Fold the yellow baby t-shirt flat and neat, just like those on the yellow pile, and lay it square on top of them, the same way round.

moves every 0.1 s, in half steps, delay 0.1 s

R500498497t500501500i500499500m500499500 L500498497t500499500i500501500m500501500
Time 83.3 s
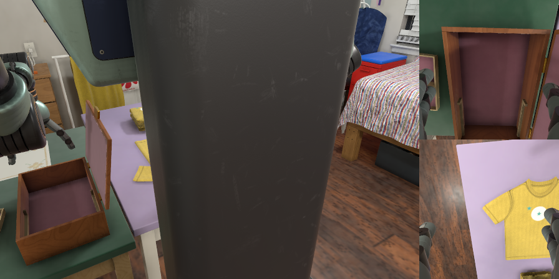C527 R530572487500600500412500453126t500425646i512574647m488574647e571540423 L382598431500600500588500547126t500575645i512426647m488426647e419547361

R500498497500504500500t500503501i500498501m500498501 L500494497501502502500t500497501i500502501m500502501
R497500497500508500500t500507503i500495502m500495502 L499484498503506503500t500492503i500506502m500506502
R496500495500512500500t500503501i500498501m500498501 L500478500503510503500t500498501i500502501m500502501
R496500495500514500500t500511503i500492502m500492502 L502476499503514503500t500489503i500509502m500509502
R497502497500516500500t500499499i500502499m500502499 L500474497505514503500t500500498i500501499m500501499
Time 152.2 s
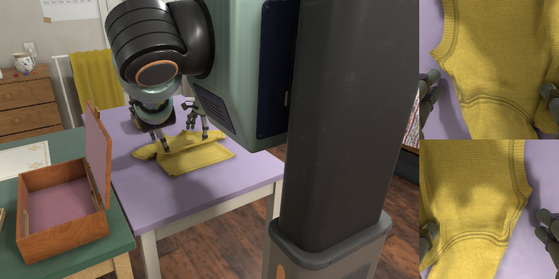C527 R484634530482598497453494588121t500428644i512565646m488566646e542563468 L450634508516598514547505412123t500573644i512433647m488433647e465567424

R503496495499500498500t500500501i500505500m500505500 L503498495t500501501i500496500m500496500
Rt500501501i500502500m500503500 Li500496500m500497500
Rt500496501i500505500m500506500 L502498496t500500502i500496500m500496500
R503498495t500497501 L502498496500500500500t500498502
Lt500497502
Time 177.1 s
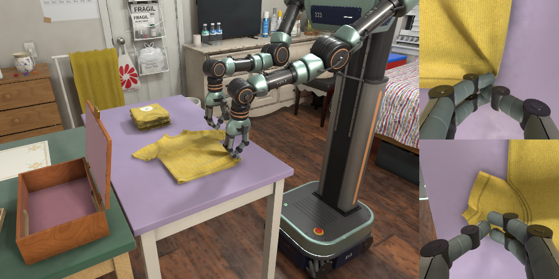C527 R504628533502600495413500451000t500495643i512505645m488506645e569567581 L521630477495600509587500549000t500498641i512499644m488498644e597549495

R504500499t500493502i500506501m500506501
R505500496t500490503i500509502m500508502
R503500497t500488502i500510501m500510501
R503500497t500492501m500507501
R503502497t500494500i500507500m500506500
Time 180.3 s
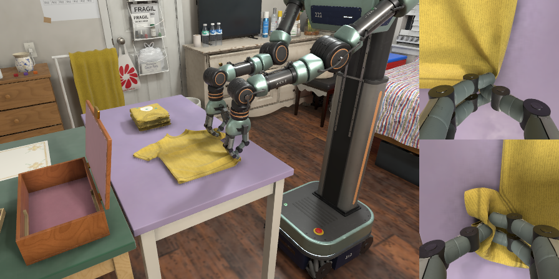C527 R505635530502600497413500451000t500495639i512508643m488508643e568565578 L521630477495600509587500549000t500498641i512499644m488498644e597549495

R499498498t500507498
R499498498t500509496i500490496m500490496
Rt500510496i500490496m500490496
R498498501t500513494i500488495m500488495
Rt500515493i500486494m500486494
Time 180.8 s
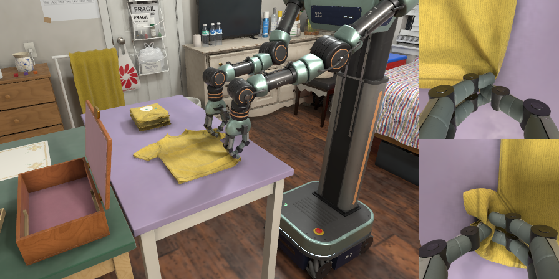C527 R504635530502600497413500451000t500495641i512507644m488508644e567564578 L521630477495600509587500549000t500498641i512499644m488498644e597549495

R500500500t500516492i500485493m500485493
R499500498t500516491i500484493m500484493
Ri500484492m500484492
Rt500517490
Ri500484492m500483492
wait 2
R500492500 L503496500501500502500
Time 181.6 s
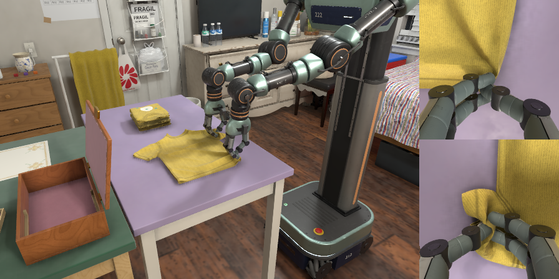C527 R503635529502600497413500451000t500495641i512507645m488507645e566564578 L521630477495600509587500549000t500498641i512499644m488498644e597549495

R500486500497500500500
R500480500496500498500 L504496502503500500500
R498476501497500497500 L504494502504500502500
R496472498497500497500 L503494500504500502500
R493472495496500495500 L503494500504500502500
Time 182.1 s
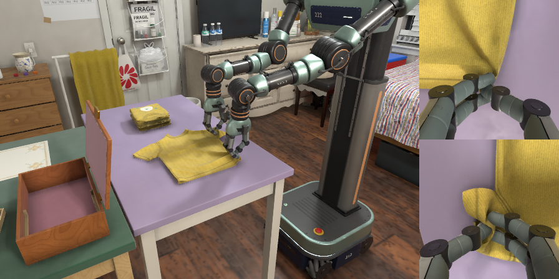C527 R503631529504600495413501451000t500495641i512507645m488507645e565564578 L521630477494599511587500549000t500498641i512499644m488498644e597550494

R492474494496500495500 L503494500505500503500
R490476495496500495500 L503494500505500503500
R488476495496500495500 L503494500505500503500
R486478493498500494500 L503494500504500502500
R485482492499500496500 L504496499504500502500
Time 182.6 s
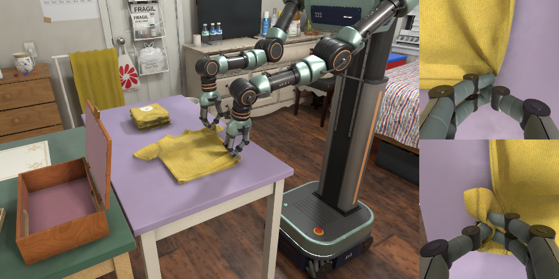C527 R499625527508599491413503451000t500495641i512507645m488507645e560560577 L521629477492598516587499549000t500498641i512499644m488499644e598551493

R485484492497500497500 L503494500504500502500
R488486492497500497500 L504496502503500500500
R491490492 L504494502503500500500
R495494497
hold
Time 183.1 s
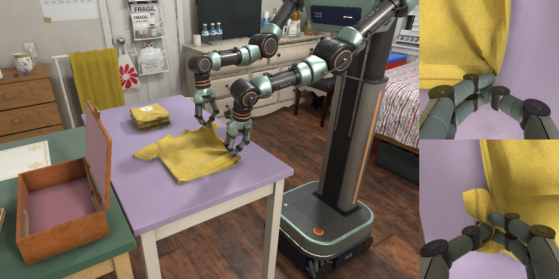C527 R496622525511599490413505451000t500495641i512506645m488507645e555556576 L521628476491598519587498549000t500498641i512499644m488499644e599550492

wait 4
R504498502
hold
R503498500
hold
L503498500
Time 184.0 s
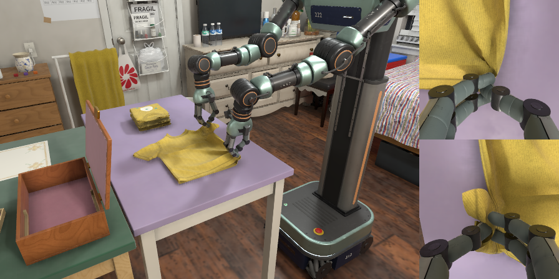C527 R496622525511599490413505451000t500495641i512506645m488507645e555556576 L521628477491598519587498549000t500498641i512499644m488499644e598550492

R504498502 L504498502
R508498503 L507496502 B502500500
R512498505 L514496504 B505499500
R515498505 L518498506 B507499500
R520498504 L519500507 B509498500
R525498508 L523498509 B512497500
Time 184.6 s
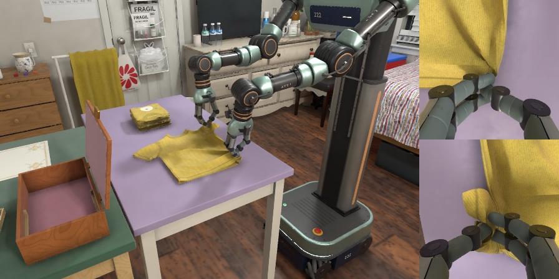C527 R496622525511599490413504451000t500495641i512506645m488507645e556559576 L521628476491598519587498549000t500498641i512499644m488499644e599555493

R528498508 L529498509 B513497500
R529500509 L529500509 B514497500
R530498511 L532498509 B514497500
R529496509 L531498508 B514497500
R528498508 L528498508 B513497500
